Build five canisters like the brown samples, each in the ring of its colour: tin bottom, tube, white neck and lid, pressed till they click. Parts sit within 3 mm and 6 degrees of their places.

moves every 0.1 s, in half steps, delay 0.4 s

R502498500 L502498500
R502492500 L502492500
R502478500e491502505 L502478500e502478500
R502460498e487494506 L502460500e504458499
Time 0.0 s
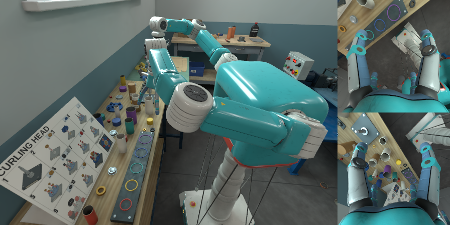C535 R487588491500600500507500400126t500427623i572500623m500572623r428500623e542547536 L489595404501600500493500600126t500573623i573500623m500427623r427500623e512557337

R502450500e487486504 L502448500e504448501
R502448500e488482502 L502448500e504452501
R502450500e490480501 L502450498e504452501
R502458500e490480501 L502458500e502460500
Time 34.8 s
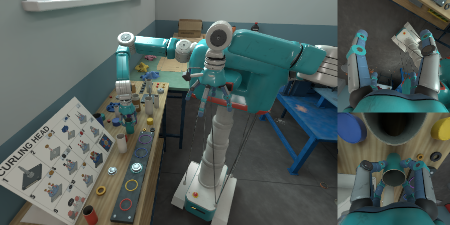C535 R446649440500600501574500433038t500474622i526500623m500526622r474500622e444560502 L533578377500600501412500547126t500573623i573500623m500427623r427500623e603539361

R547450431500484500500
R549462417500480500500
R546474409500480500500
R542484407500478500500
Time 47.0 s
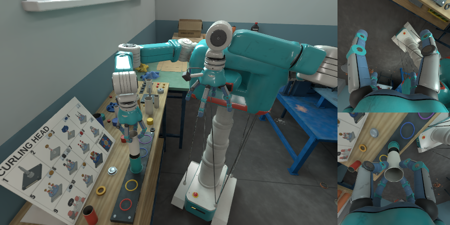C535 R465612373500600500598500483036t500476623i525500623m500526622r475500623e457559444 L533578377500600501412500547126t500573623i573500623m500427623r427500623e603539361

R499504504500500498500
R497512508501500496500
R495516507
R498516504
R500514502
R502512502
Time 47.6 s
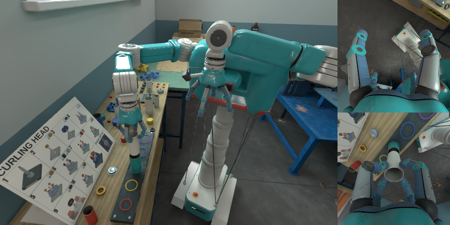C535 R465613373500600500598500483036t500476623i525500623m500526622r475500623e457559444 L533578377500600501412500547126t500573623i573500623m500427623r427500623e603539361

R502510502
R502508502
R502506502
R502504500
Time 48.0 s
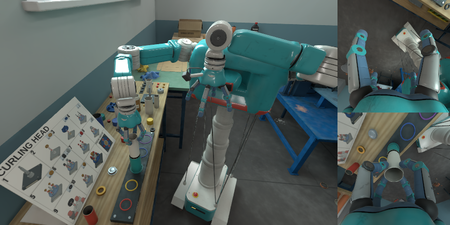C535 R464617374502600500598499482036t500476623i525500623m500526622r475500623e456562445 L533578377500600501412500547126t500573623i573500623m500427623r427500623e603539361

R500502500
R500500502
hold
hold
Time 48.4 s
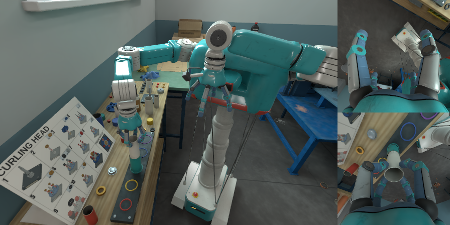C535 R465620374501600500598499483036t500476623i525500623m500526622r475500623e456563445 L533578377500600501412500547126t500573623i573500623m500427623r427500623e603539361

hold
R502514502
R502532502
R502544502
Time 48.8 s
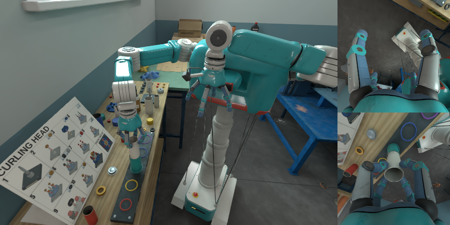C535 R465621374501600500598499483036t500476623i525500623m500526622r475500623e456563445 L533578377500600501412500547126t500573623i573500623m500427623r427500623e603539361

R500548500
R500544500
R502536502
R502524502
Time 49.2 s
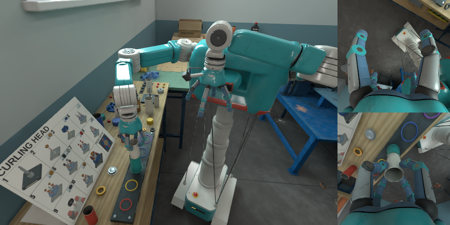C535 R465624374501600500598499483036t500476623i525500623m500526622r475500623e456565445 L533578377500600501412500547126t500573623i573500623m500427623r427500623e603539361

R502516502
R500508502
R500504502
hold
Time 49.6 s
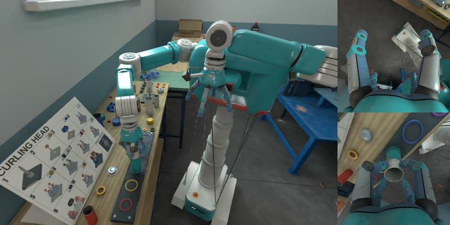C535 R465635374501600500598499483036t500476623i525500623m500526622r475500623e457570444 L533578377500600501412500547126t500573623i573500623m500427623r427500623e603539361

hold
R502498500t500505499i493500498m499493498r508500497
Rt500502499i497500499m500498499r503500499
R502496502t500499500i501500500m500501500r499500500
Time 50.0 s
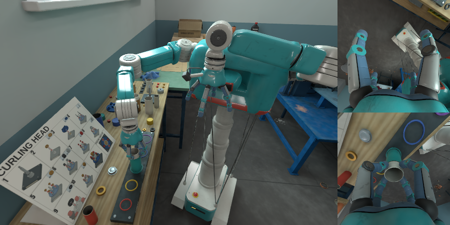C535 R464637374501600500598499483036t500476623i525500623m500526622r475500623e457572444 L533578377500600501412500547126t500573623i573500623m500427623r427500623e603539361

Rt500498500i502500500m500502500r498500500
Rt500497500i503500500m500503500r497500500
Rt500496500i504500500m500504500r496500500
Rt500490500i510500500m500509500r491500500
Rm500507500
Rr494500500
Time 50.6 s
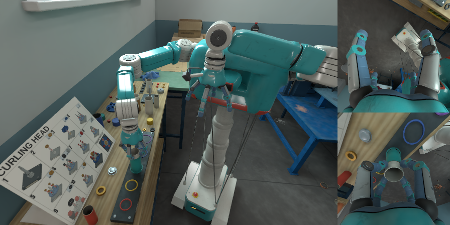C535 R465637374501600500598499483039t500475623i526500623m500527623r473500623e457571444 L533578377500600501412500547126t500573623i573500623m500427623r427500623e603539361

hold
R502494502t500499500
R502490502m500501500
R500484500
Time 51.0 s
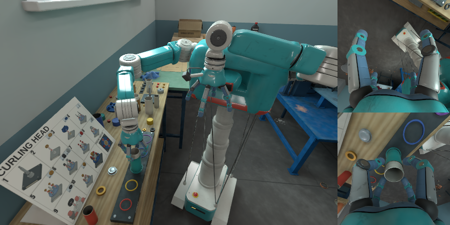C535 R465637374501600500598499483055t500466623i534500623m500534623r466500623e457572444 L533578377500600501412500547126t500573623i573500623m500427623r427500623e603539361

R500472500
R499462506
R491462527500504500500
R480468550500510498500
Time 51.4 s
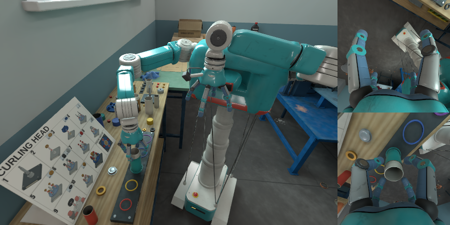C535 R465636374501600500598499483059t500464623i537500623m500536623r464500623e457571445 L533578377500600501412500547126t500573623i573500623m500427623r427500623e603539361

R471478573500514498500
R463488588502518500500e459476584
R456494593502518500500
R454494593500518500500
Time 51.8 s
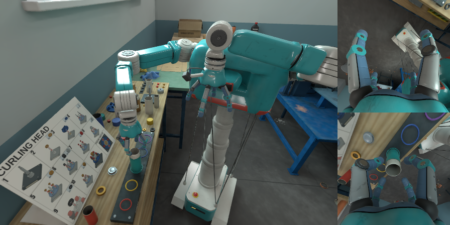C535 R463629377501600500598499480059t500464623i537500623m500536623r464500623e455568447 L533578377500600501412500547126t500573623i573500623m500427623r427500623e603539361

R452496593500520500500
R452498591502520500500
R450498588502518500500
R447498586500518500500
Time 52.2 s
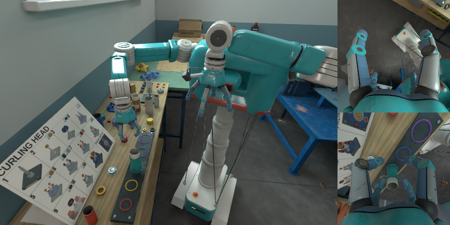C535 R456627393502600500595499470059t500464623i537500623m500537623r464500623e447563464 L533578377500600501412500547126t500573623i573500623m500427623r427500623e603539361

R443498585500518500500
R441498585500520500500
R441498583500520500500
R439498583500518500500
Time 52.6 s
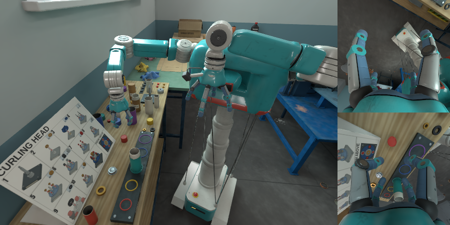C535 R444627415501600500589499455059t500464623i537500623m500537623r464500623e443560483 L533578377500600501412500547126t500573623i573500623m500427623r427500623e603539361

R437498581500518500500
R434498578500518500500e512476546
R434502576500518500500e512476536
R432508574500520500500e510484530
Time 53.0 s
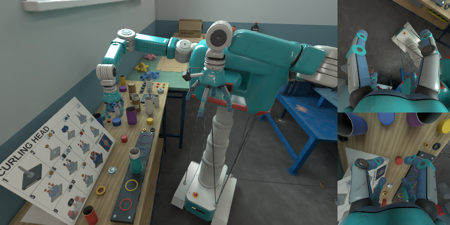C535 R431627433501600500582499443059t500464623i537500623m500537623r464500623e444555500 L533578377500600501412500547126t500573623i573500623m500427623r427500623e603539361

R430516572502520500500e507496521
R430524572502518502500e502506512
R433536564500516502500
R438546557500514500500
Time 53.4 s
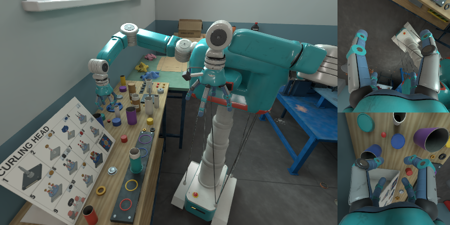C535 R417628450501600500573499432059t500464623i537500623m500537623r464500623e447550510 L533578377500600501412500547126t500573623i573500623m500427623r427500623e603538361

R454556543500512500500
R470558526500508502500
R484548514500504502500
R495536507
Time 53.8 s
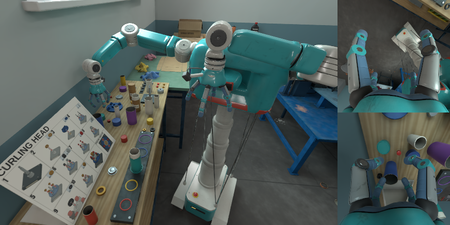C535 R402634465501600500563500423059t500464623i537500623m500537623r464500623e448551513 L533578377500600501412500547126t500573623i573500623m500427623r427500623e603539361

R499524504
R500516500
R500506500
R502502500
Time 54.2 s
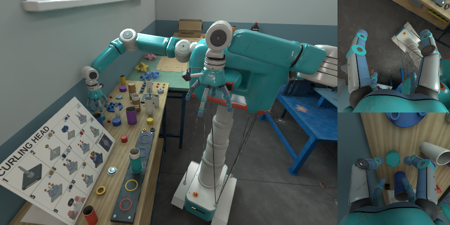C535 R397646470500600500559500420059t500464623i537500623m500537623r464500623e446557510 L533578377500600501412500547126t500573623i573500623m500427623r427500623e603539361

hold
hold
hold
R500510502t500501500i499500500m500499500r501500500
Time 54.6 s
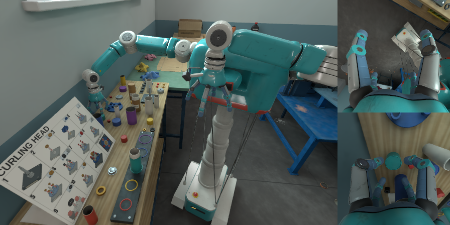C535 R396649470500600500560500420059t500464623i537500623m500537623r464500623e445560509 L533578377500600501412500547126t500573623i573500623m500427623r427500623e603539361

R500522502
R500534502
R500538502
R502532502
R500522502
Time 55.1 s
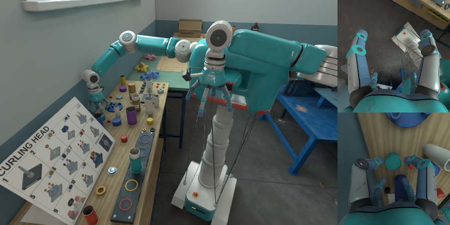C535 R396650470500600500560500420059t500464623i537500623m500536623r464500623e445560509 L533578377500600501412500547126t500573623i573500623m500427623r427500623e603539361

R500514500
R500508500
hold
hold
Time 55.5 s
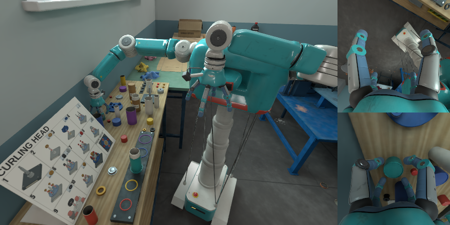C535 R396658471500600500559500420058t500464623i536500623m500536623r464500623e445565507 L533578377500600501412500547126t500573623i573500623m500427623r427500623e603539361

hold
Rt500508500i492500500m500492500r509500500
Rt500512500i488500500m500489500r512500500
Rt500512500i488500500m500489500r512500500
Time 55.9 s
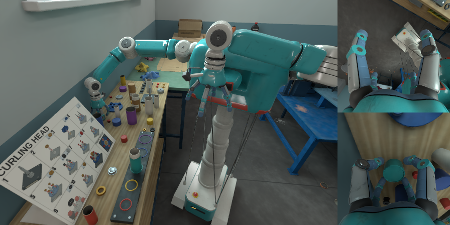C535 R396661471500600500560500420058t500464623i536500623m500536623r464500623e444567506 L533578377500600501412500547126t500573623i573500623m500427623r427500623e603539361

Rt500502499i496500499m500497500r504500499
R502498502t500506497i490500496m500490496r510500495
Rt500512494i482500492m500482492r518500491
Rt500514494i479500491m500479491r521500491
Rm500481492
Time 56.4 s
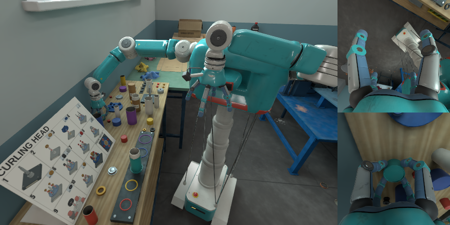C535 R396661471500600500560500420042t500473624i528500624m500529624r472500624e444567506 L533578377500600501412500547126t500573623i573500623m500427623r427500623e603539361

Ri481500492
Rm500481492
Rr519500492
hold
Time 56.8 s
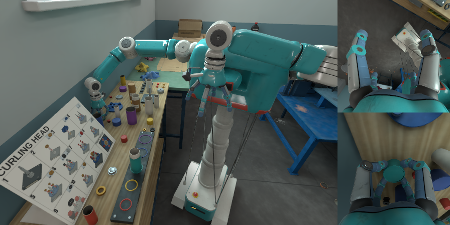C535 R396661471500600500560500420040t500474622i527500622m500527622r474500622e444567506 L533578377500600501412500547126t500573623i573500623m500427623r427500623e603539361

hold
R502482500
R502464498
R502444498
R505430495500498500500
R509416489500496500500
R517406480500494498500
R526404469500490498500
